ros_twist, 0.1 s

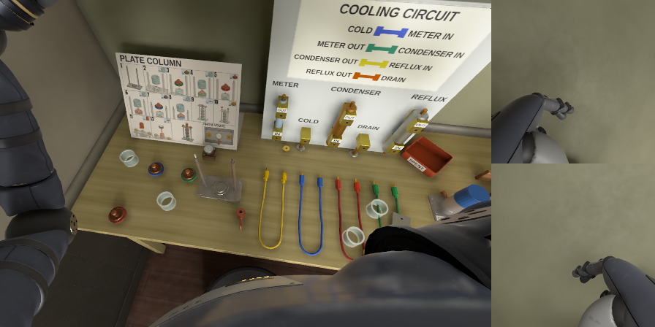R 296 -441 730, 87 49 0, 48 -85 21, 96, tips 15 -12 123, 23 106 124, 6 106 125, -10 40 66, -21 39 60. L 528 31 665, -22 -97 4, -89 18 -41, 96, tips 15 12 123, 23 -106 124, 6 -106 125, -10 -40 66, -21 -39 60. Base. Head -16 59. Camera 115 -19 754, 49 -14 -86, -27 -96 0

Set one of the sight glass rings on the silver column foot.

right_twist: {linear: {x: 0.000, y: 0.000, z: 0.000}, angular: {x: 0.00, y: 0.00, z: 0.00}}
right_gripper: {position: 0.096}
right_thumb: {thumb_x: 0.000, thumb_y: 0.000, thumb_z: 0.000}
right_index: {index_x: 0.000, index_y: 0.000, index_z: 0.000}
right_middle: {middle_x: 0.000, middle_y: 0.000, middle_z: 0.000}
right_ring: {ring_x: 0.000, ring_y: 0.000, ring_z: 0.000}
right_little: {little_x: 0.000, little_y: 0.000, little_z: 0.000}
left_twist: {linear: {x: 0.000, y: 0.000, z: 0.000}, angular: {x: 0.00, y: 0.00, z: 0.00}}
left_gripper: {position: 0.096}
left_thumb: {thumb_x: 0.000, thumb_y: 0.000, thumb_z: 0.000}
left_index: {index_x: 0.000, index_y: 0.000, index_z: 0.000}
left_middle: {middle_x: 0.000, middle_y: 0.000, middle_z: 0.000}
left_ring: {ring_x: 0.000, ring_y: 0.000, ring_z: 0.000}
left_little: {little_x: 0.000, little_y: 0.000, little_z: 0.000}
cmd_vel: {linear: {x: 0.000, y: 0.000}, angular: {z: 0.00}}
head: {pan: 0.00, tilt: 0.00}
